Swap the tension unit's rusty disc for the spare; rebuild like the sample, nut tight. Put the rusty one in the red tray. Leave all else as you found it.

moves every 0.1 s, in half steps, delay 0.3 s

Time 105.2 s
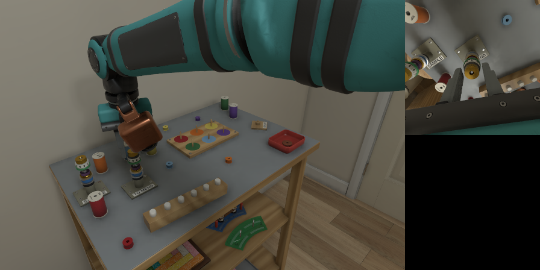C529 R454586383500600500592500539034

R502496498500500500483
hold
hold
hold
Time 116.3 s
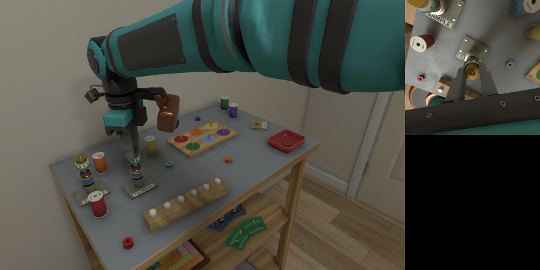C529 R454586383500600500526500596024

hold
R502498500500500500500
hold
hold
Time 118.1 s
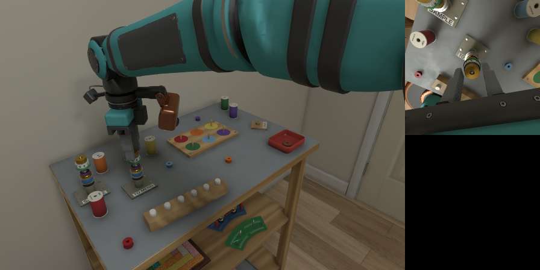C529 R454586383500600500499500600034

R500498500500374500500
R500498498500374500500
R502498498500374500500
R502498498500374500500
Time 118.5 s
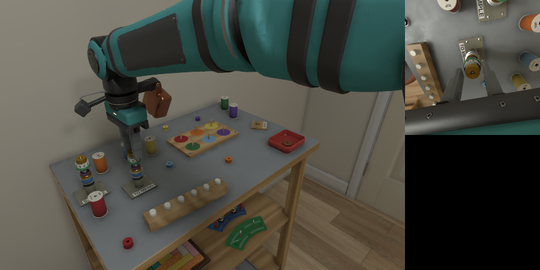C529 R454586383500600500426500567034

R502496500500374502500
R502496498500374502500
R502498500500374500500
R502498498500372500500
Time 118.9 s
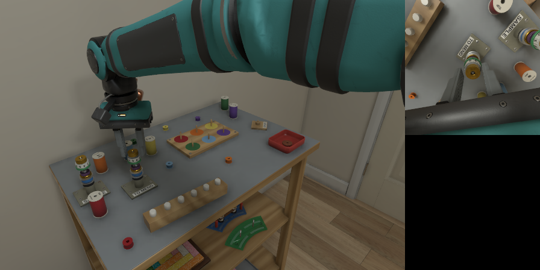C529 R454586383501600500400501491034

R500498500500372500500
R502498498500374500500
R502498498500374500500
R502498498500374500500
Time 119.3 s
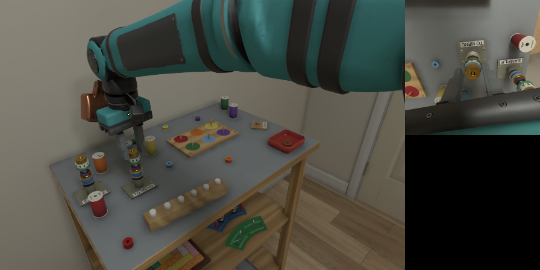C529 R454586383501600500440500420034

R500498500500374500500
R500498500500374500500
R502498500498374500500
R502496498498374498500
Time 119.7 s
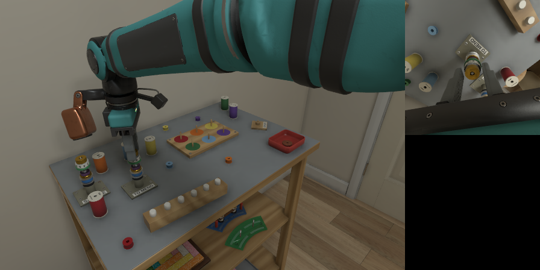C529 R454586383500600501518501402034

R502496498500374498500
R500498498500374500500
R502498500500374500500
R502498500500374500500
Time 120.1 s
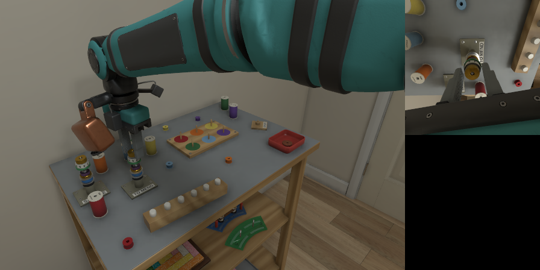C529 R454586383500600500584500446034

R502498498500388500500
R500498498500428500500
hold
hold
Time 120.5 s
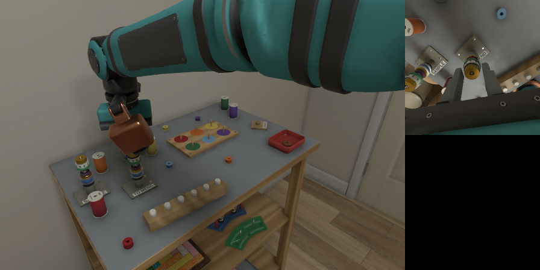C529 R454586383500600500597500525034

hold
R502498498500500500484
hold
hold
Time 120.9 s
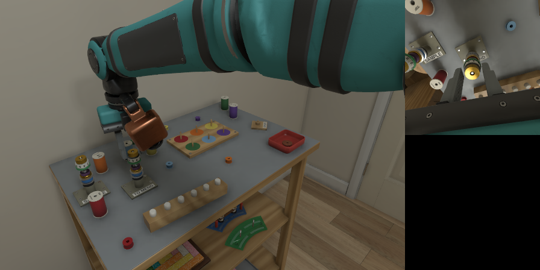C529 R454586383500600500589500546034

hold
R502498500500514500500
R502498500500556500500
R502498500500596500490
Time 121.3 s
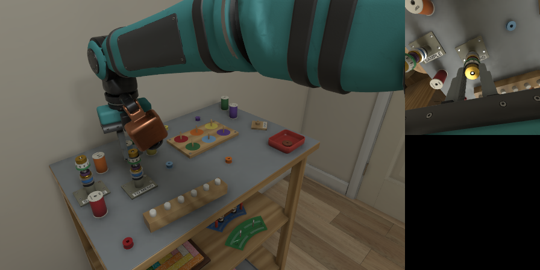C529 R454586383500600500589500546024

R502498500500620500500
R502498500500626500500
R502498500500628500500
R502498500500626500500
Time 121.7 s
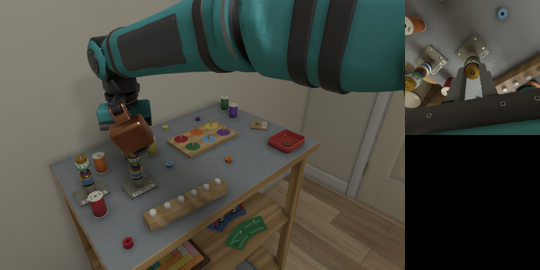C529 R454586383500600500600500507023

R502498500500626500500
R502498500500626500500
R502498500500628500500
R502498500500628500500
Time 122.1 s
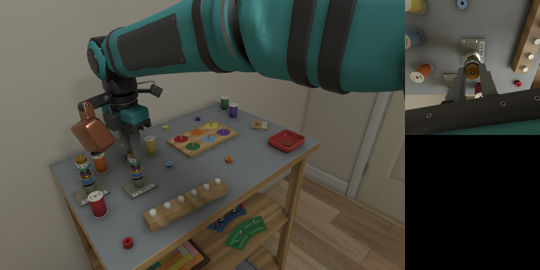C529 R454586383500600500573500431023

R502498500500626500500
R502498500500626500500
R502498500500626500500
R502498500500628500500
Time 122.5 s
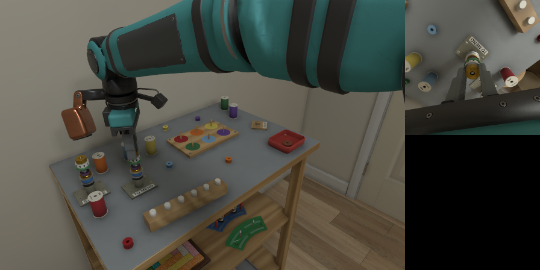C529 R454586383500600500498500400023

R502498500500626500500
R502498500500626500500
R502498500500626500500
R502498500502626500500
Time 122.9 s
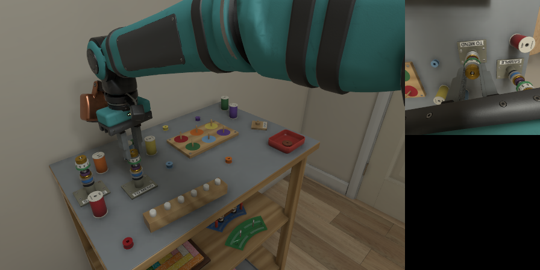C529 R454586383500600500425500434023

R502498500502626500500
R502498500502626500500
R502498500502626500500
R502498500502626500500
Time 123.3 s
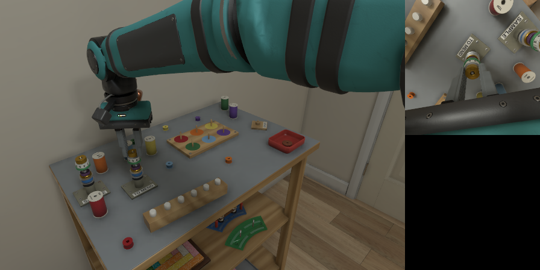C529 R454586383500600500400500510023

R502498500502626500500
R502498500502626500500
R502498500502628500500
R502498500502628500500
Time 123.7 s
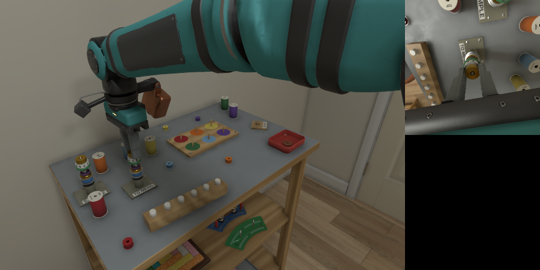C529 R454586383500600500440500580023

R502498500502626500500
R502498500500612500500
R502498500500572500500
hold
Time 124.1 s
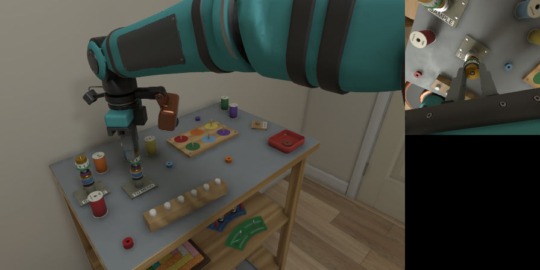C529 R454586383500600500519500598023

hold
hold
R502498500502500500511
hold
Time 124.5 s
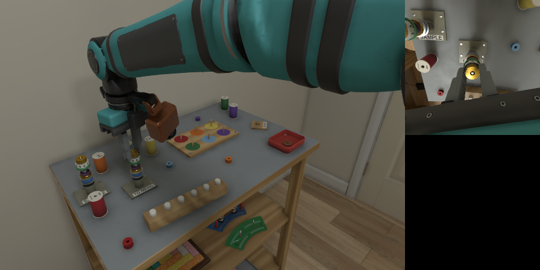C529 R454586383500600500557500582023

hold
hold
R502496498500486500500
R502496498500444500500
R502498498500402500500
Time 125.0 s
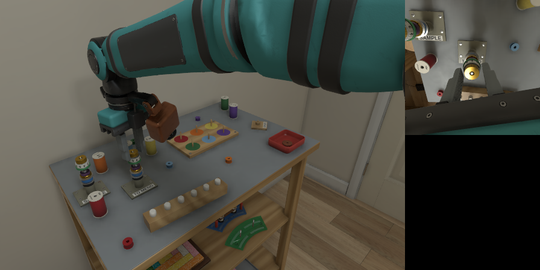C529 R454586383500600500557500582034

R502498498500378500500
R502498498500374500500
R502498498500374500500
R500498500500374500500
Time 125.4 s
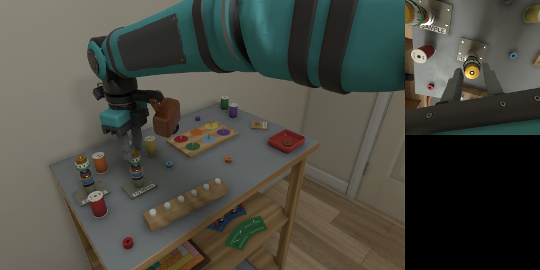C529 R454586383500600500529500596034

R500498500500372500500
R500498500500372500500
R502496498502374500500
R502496498502388500500
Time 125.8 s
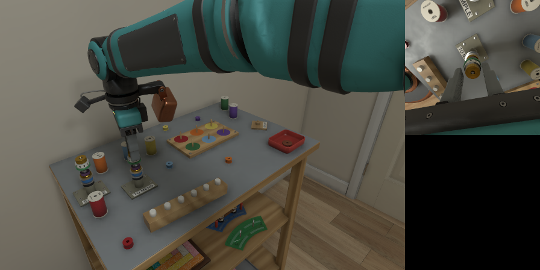C529 R454586383500600500450500586034

R502496498500428500500
hold
hold
hold
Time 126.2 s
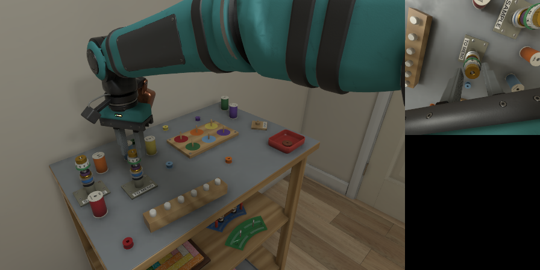C529 R454586383501600500403501523034

R502498498500500502483
hold
hold
hold
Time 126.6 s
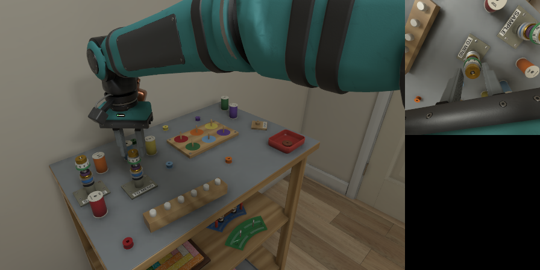C529 R454586383501600500400501510034

R502498498500514500500
R502498498500552500500
R502498498500590500490
R502498498500612500500
